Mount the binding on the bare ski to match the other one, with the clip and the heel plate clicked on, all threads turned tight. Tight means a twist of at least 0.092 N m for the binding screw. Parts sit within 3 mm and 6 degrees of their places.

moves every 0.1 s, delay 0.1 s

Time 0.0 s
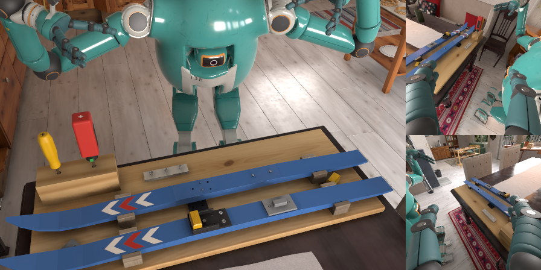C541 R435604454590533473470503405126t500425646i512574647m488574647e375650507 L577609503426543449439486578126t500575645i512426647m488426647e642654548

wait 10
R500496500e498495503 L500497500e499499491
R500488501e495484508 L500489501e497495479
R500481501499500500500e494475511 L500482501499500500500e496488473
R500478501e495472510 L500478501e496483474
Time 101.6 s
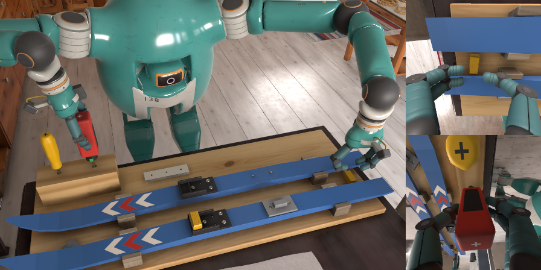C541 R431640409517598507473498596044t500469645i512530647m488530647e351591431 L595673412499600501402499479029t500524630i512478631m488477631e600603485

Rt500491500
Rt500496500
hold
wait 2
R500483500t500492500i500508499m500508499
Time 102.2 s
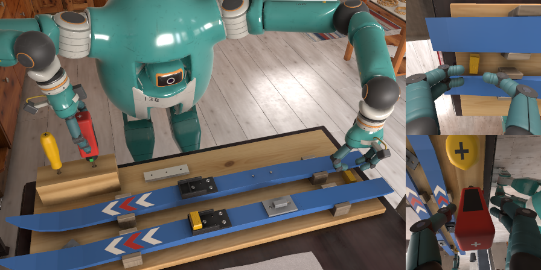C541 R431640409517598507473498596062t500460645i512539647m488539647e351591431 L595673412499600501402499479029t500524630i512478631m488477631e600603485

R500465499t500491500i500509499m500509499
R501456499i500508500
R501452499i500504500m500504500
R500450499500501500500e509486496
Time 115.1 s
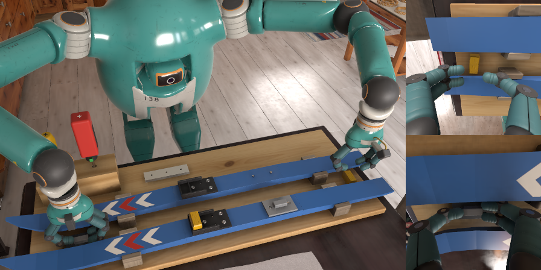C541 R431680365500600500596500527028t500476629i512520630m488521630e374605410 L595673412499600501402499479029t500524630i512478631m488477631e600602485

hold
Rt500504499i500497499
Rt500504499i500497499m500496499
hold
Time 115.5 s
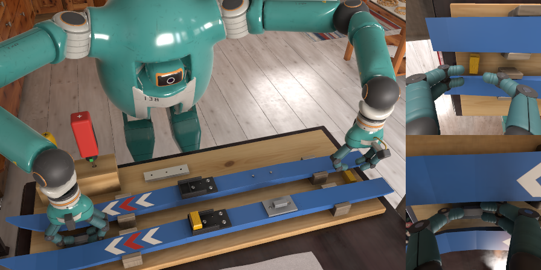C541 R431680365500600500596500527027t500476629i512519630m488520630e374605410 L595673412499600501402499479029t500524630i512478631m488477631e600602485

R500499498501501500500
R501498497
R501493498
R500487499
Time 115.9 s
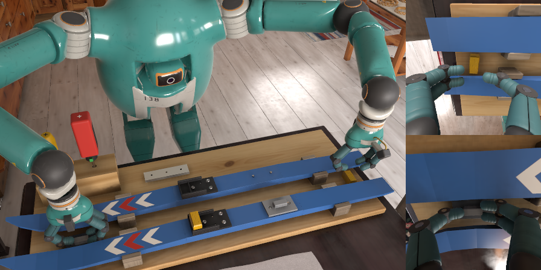C541 R431680365500600501597499526026t500476629i512519630m488520631e374606410 L595673412499600501402499479029t500524630i512478631m488477631e600602485

R500482500
R501479500
R504471501e502484501
R510464503
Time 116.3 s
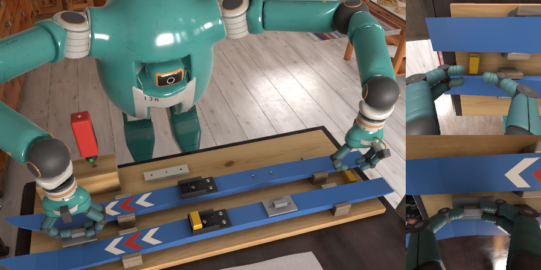C541 R432671365501600501596499526026t500476629i512519630m488520631e374603410 L595673412499600501402499479029t500524630i512478631m488477631e600602485

R524469508
R538478513
R546483515501501501500
R548484515
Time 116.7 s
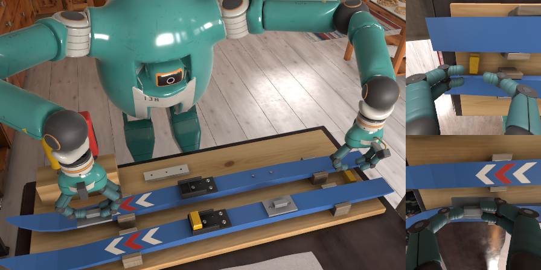C541 R444658369500600501597499526026t500476629i512519630m488520631e379597408 L595673412499600501402499479029t500524630i512478631m488477631e600602485

R548485515500500500500e534492491
R547486515e536490493
R547486516
R548488517
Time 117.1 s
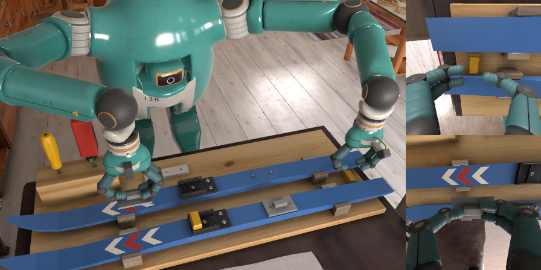C541 R466652375500600501597500526026t500476629i512519630m488520631e395594404 L595672412499600501402499479029t500524630i512478631m488477631e600602485

R548490517
R548491518e541495500
R547492520e542494503
R547494521e542496505
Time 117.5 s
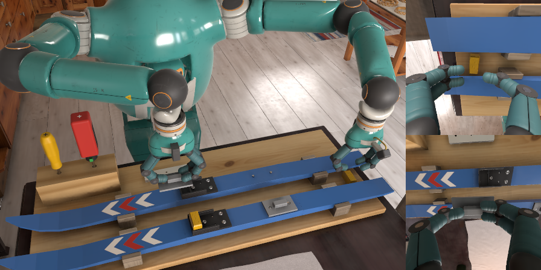C541 R487647383500600501597500526026t500476629i512519630m488520631e413592403 L595673412499600501402499479029t500524630i512478631m488477631e600603485

R547496521e543499508
R547499522e543500510
R547500523e544500513
R546501523e544500516
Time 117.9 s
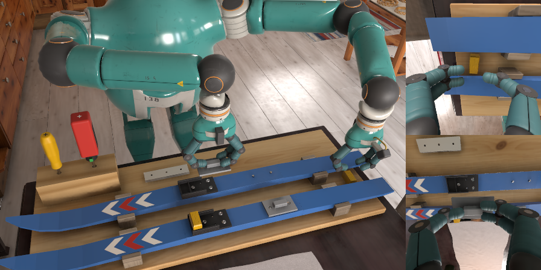C541 R508646392500600501597500526026t500476629i512519630m488520631e433591406 L595673412499600501402499479029t500524630i512478631m488477631e600603485

R546504523
R544510523
R540520521
R534529518
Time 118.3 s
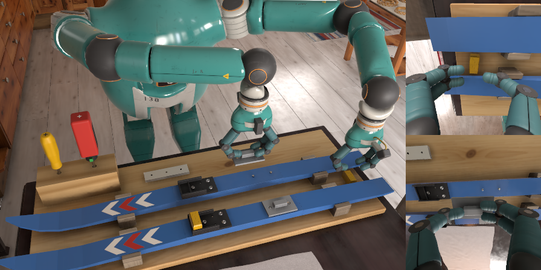C541 R528649402500600501597500526026t500476629i512519630m488520631e453593414 L595673412499600501402499479029t500524630i512478631m488477631e600603485

R523533513
R513532508
R505526503
R501518501
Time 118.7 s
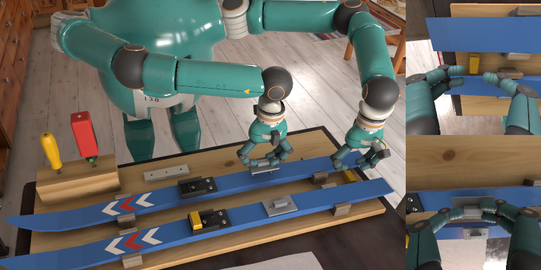C541 R537663407500600501597500526026t500476629i512519630m488520631e464602420 L595673412499600501402499479029t500524630i512478631m488477631e600603485

R500508500e500501500
hold
R500500500
hold
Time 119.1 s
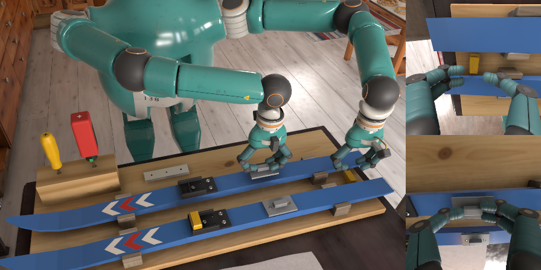C541 R537666407500600501597500526026t500476629i512519630m488520631e464604420 L595672412499600501402499479029t500524630i512478631m488477631e600602485

R500500500
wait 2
R501504499500499500500
R501507497500498500500
R500507498
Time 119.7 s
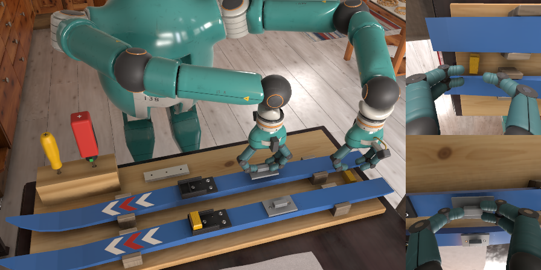C541 R537667407500600501597500526026t500476629i512519630m488520631e464605421 L595673412499600501402499479029t500524630i512478631m488477631e600602485

R500504499
R500503500
R500504500
R500504500
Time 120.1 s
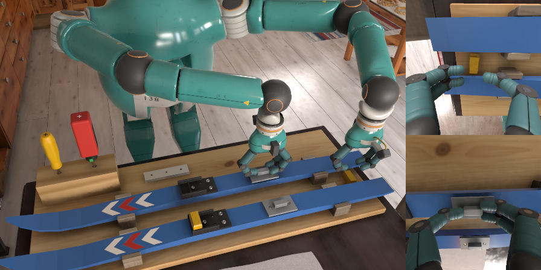C541 R538669406500600501596500527026t500477629i512519630m488520631e465606421 L595673412499600501402499479029t500524630i512478631m488477631e600602485

R500505501t500504499i500497499m500495498
Rt500505499
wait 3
R499503500
R500503500
hold
hold
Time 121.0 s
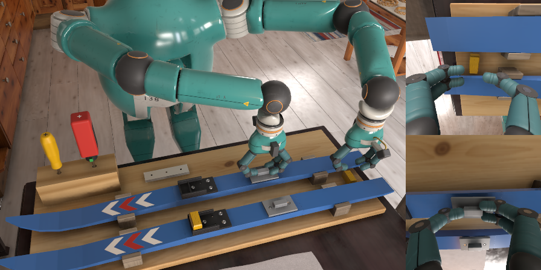C541 R538670406500600501596500527025t500477629i512517629m488520630e465606421 L595673412499600501402499479029t500524630i512478631m488477631e600602485

R501504501
hold
R500503501
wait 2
R500503500
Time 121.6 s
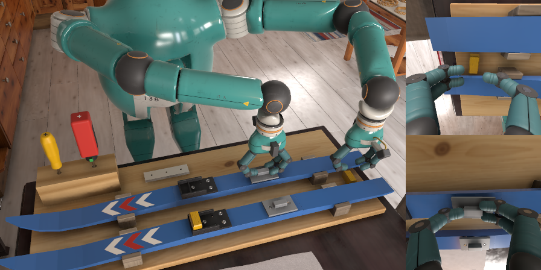C541 R538670406500600501596500527025t500477629i512517629m488520630e465606421 L595673412499600501402499479029t500524630i512478631m488477631e600602485

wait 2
R500500500
R500497500
R500494500
R500493500t500503499i500499500m500495499
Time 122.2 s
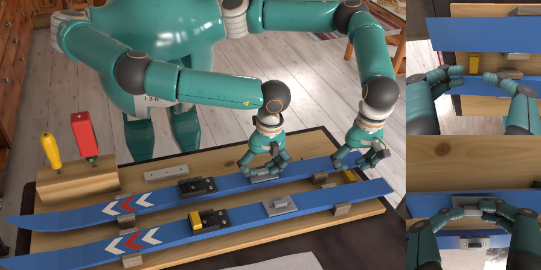C541 R537669406500600501596500527025t500477629i512517629m488521630e465606420 L595673412499600501402499479029t500524630i512478631m488477631e600602485

R500495500 L500500500
hold
hold
hold
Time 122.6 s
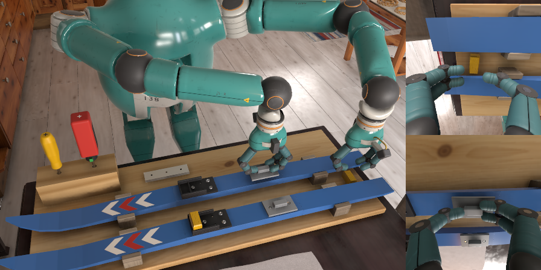C541 R537667406500600501596500527026t500477630i512518630m488521631e465605421 L595673412499600501402499479029t500524630i512478631m488477631e600602485

hold
R500502500500498500500
R500504500500497500500
R501505500
R501504500
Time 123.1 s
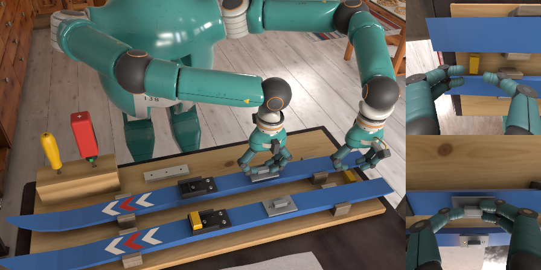C541 R537668406500600501596500530026t500477630i512518630m488521631e465606421 L595673412499600501402499479029t500524630i512478631m488477631e600602485

R500503500
R500503500
R500504500
R499504500
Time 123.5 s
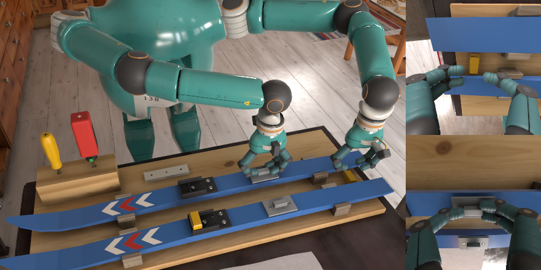C541 R538669406500600501595500530025t500477629i512518630m488521631e465606421 L595673412499600501402499479029t500524630i512478631m488477631e600602485

Ri500498499
Rt500504499i500497499m500494498
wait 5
R500503499
hold
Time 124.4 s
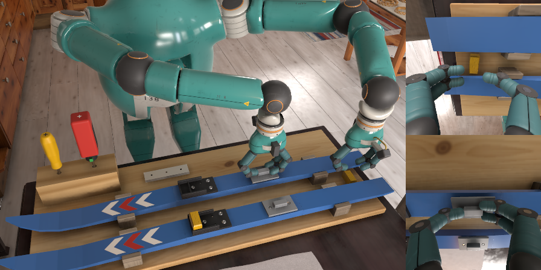C541 R538670406500600501595500530025t500477629i512517629m488520631e465607421 L595673412499600501402499479029t500524630i512478631m488477631e600602485

R500503500
R500503501
R499503501
hold
R499503500
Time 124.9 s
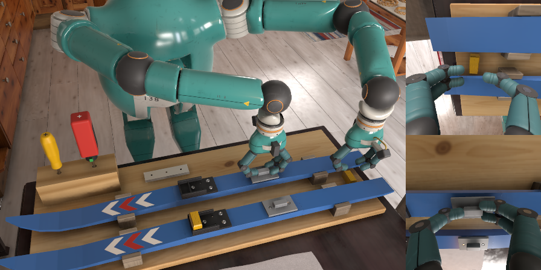C541 R538670406500600501595500530025t500477629i512517629m488520631e465607421 L595673412499600501402499479029t500524630i512478631m488477631e600602485

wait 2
R500500500
R500497500
R500495500
R500493500t500502500i500499499m500495498
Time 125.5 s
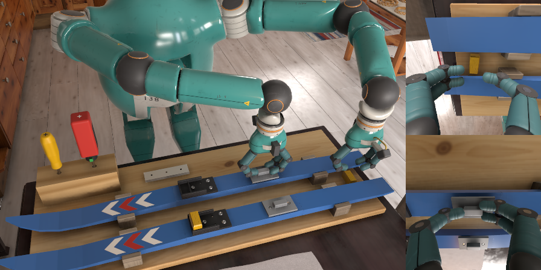C541 R538669406500600501595500530025t500477629i512517630m488520631e465606421 L595673412499600501402499479029t500524630i512478631m488477631e600602485

R500495500
hold
Rt500503499
hold
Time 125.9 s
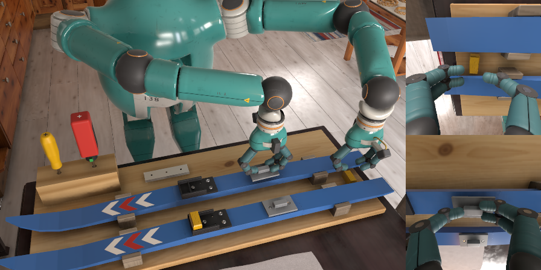C541 R538667406500600501595500530026t500476630i512517629m488520631e465605421 L595673412499600501402499479029t500524630i512478631m488477631e600602485

hold
R500502500498499500500
R500504500496499500500
R500505500
R500504500
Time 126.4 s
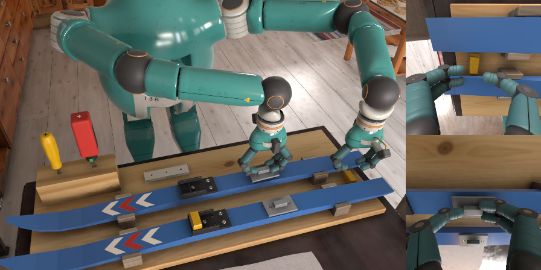C541 R538668406500600498595501531026t500476630i512517629m488520631e465605421 L595673412499600501402499479029t500524630i512478631m488477631e600602485

R500504500
R500503500
R500504500
Rt500504499
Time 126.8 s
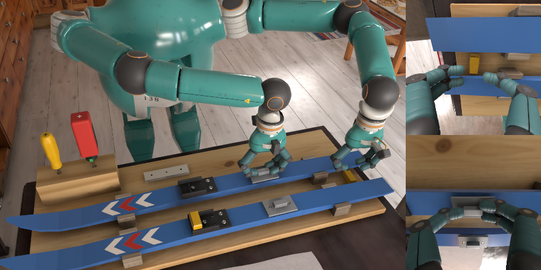C541 R538670406500600497595501531025t500477630i512517629m488520631e465606421 L595673412499600501402499479029t500524630i512478631m488477631e600602485

hold
Rt500505499i500498500m500494498
R500503500
hold
Rt500504499
hold
hold
R499503500
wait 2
R500503499
R501503500
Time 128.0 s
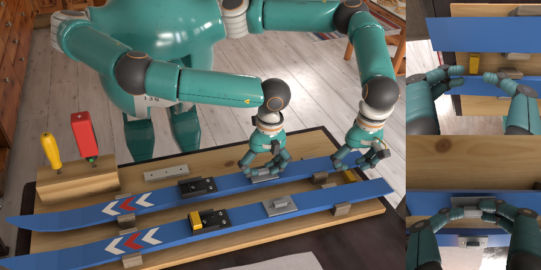C541 R538670406500600497595501531025t500477629i512517629m488520630e464606420 L595673412499600501402499479029t500524630i512478631m488477631e600602485

hold
R500503501
R499503501e500498499
Re501497500
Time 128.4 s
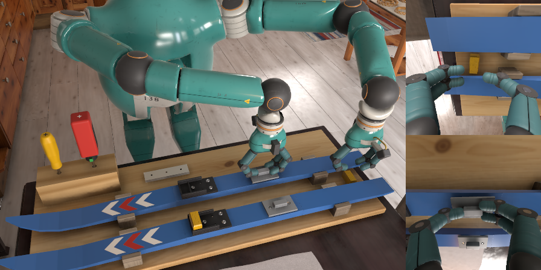C541 R538670406500600497595501531025t500477629i512517629m488520631e465606421 L595673412499600501402499479029t500524630i512478631m488477631e600602485

R500502499
hold
hold
hold
R500500500
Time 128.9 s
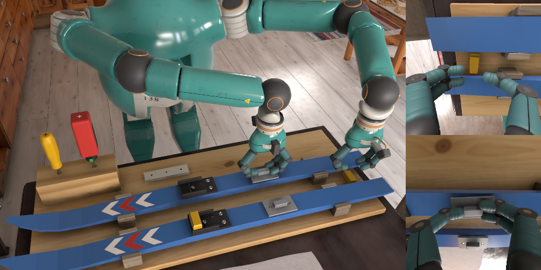C541 R538670406500600497595501531025t500477629i512517630m488520631e465605421 L595673412499600501402499479029t500524630i512478631m488477631e600602485

R500496499
R500494499
R500493500500500500500t500503500i500499500m500495498
R500495501
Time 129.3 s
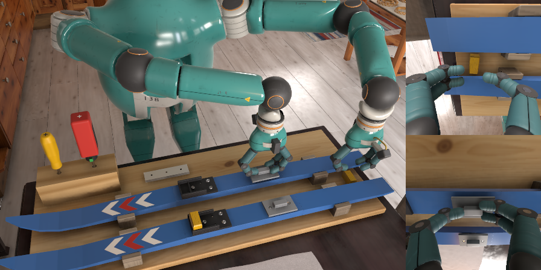C541 R538668406500600497595501531025t500477630i512517630m488520631e465605421 L595673412499600501402499479029t500524630i512478631m488477631e600602485

Rt500503499
hold
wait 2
R500502500
R500505500
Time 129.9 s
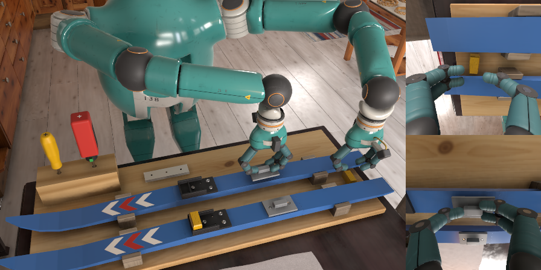C541 R538667406500600497595501531026t500476630i512517630m488520631e465604421 L595673412499600501402499479029t500524630i512478631m488477631e600602485

R500505500
R500504500
R500504500
R500504500
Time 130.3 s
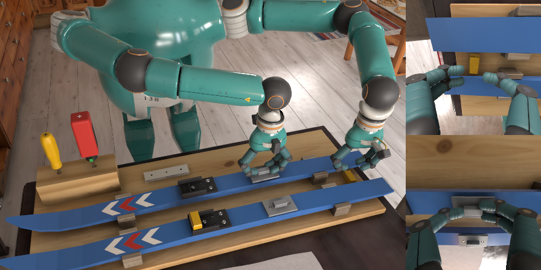C541 R538669406500600497595501531026t500476630i512517630m488520631e465605421 L595673412499600501402499479029t500524630i512478631m488477631e600602485

R500504500
R500504500
Rt500504499m500494498
Ri500499499m500494497
Rt500505499
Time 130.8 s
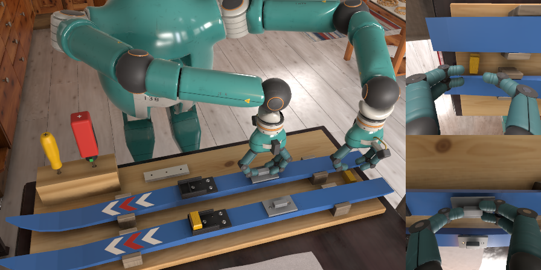C541 R538670406500600497595501531025t500477629i512517629m488520630e465605421 L595673412499600501402499479029t500524630i512478631m488477631e600602485

hold
Rt500504499i500499500
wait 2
R499503500
hold
R500503499
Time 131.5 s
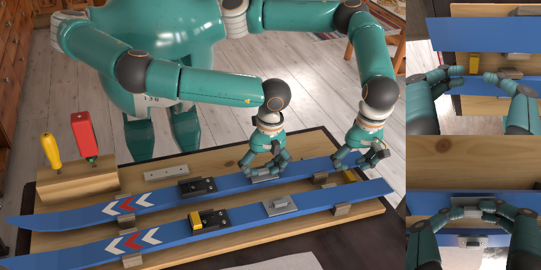C541 R538670406500600497595501531025t500477629i512517629m488520630e465605421 L595673412499600501402499479029t500524630i512478631m488477631e600602485

hold
R501503500
hold
R500503501
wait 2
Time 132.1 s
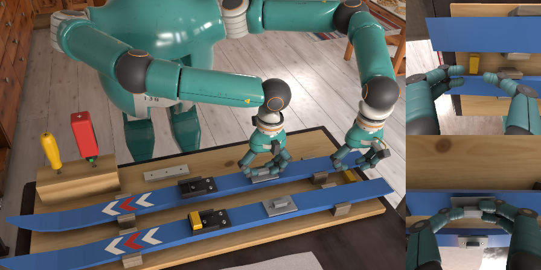C541 R538670406500600497595501531025t500477629i512517629m488520630e465606421 L595673412499600501402499479029t500524630i512478631m488477631e600602485

R500503500
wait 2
R500500500
R500497500
R500494500
R500492500t500503499i500500501m500495498
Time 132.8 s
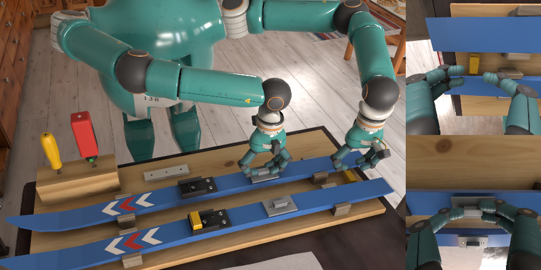C541 R538670406500600497595501531025t500477629i512517629m488520630e465605421 L595673412499600501402499479029t500524630i512478631m488477631e600602485

hold
hold
hold
hold
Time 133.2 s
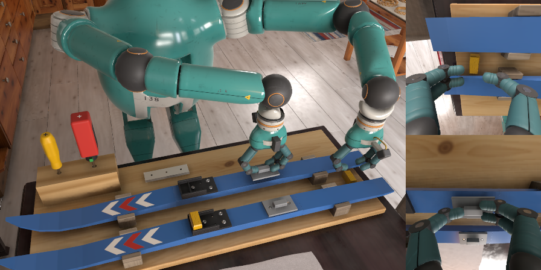C541 R538667406500600497595501531026t500477630i512518630m488520630e465604421 L595673412499600501402499479029t500524630i512478631m488477631e600602485

hold
R500502501500501500500
R499504502499501499500
R499504502
R500504500
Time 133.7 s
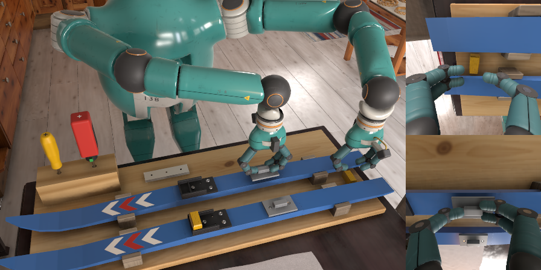C541 R537668407500600496595501530026t500477630i512518630m488520630e464604420 L595673412499600501402499479029t500524630i512478631m488477631e600602485

R501504500
R500503500
R500503500
Ri500499499m500495499
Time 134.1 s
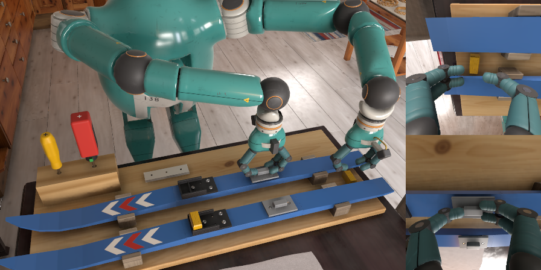C541 R538670407500600496595501530026t500477630i512518630m488520630e464605420 L595673412499600501402499479029t500524630i512478631m488477631e600602485

R500501500
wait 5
R500501500
hold
hold
R500502500t500504499i500498499m500494498
R500503500t500505498i500497498
R500505500t500506498m500493497
R500506500
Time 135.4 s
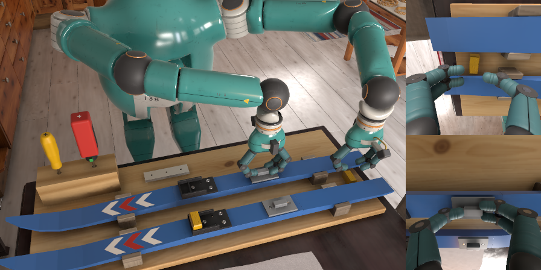C541 R538670407501600496595500530025t500477629i512517629m488520630e464606420 L595673412499600501402499479029t500524630i512478631m488477631e600602485

R500508500
R500510500i500498500
R500512500
R500514500
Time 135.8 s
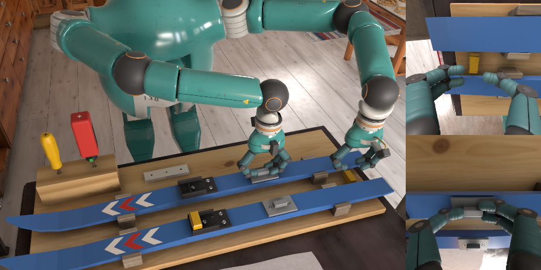C541 R538671407501600496595500530024t500477628i512516628m488520629e464606420 L595672412499600501402499479029t500524630i512478631m488477631e600602485

R500515500
R500516500
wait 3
R499510499t500505501i500499502m500495501
R499505499t500504501i500500502m500496501
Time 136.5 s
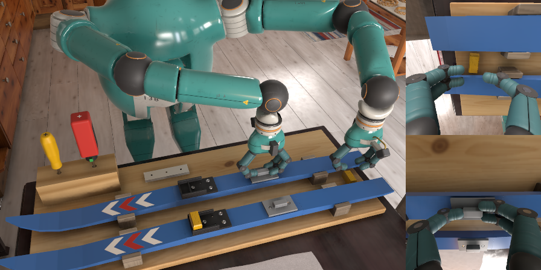C541 R538672407501600496595500530025t500476627i512516628m488520628e464607420 L595672412499600501402499479029t500524630i512478631m488477631e600602485

R500501499t500503501i500501502
R500498500m500497500
R500496500t500502500m500497500e501493501
R500495499
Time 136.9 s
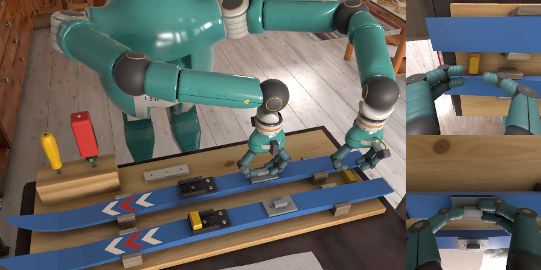C541 R538671407501600496595501530025t500476629i512517630m488520630e464606420 L595673412499600501402499479029t500524630i512478631m488477631e600602485

hold
Rt500502499i500500499m500497499
hold
Ri500500499
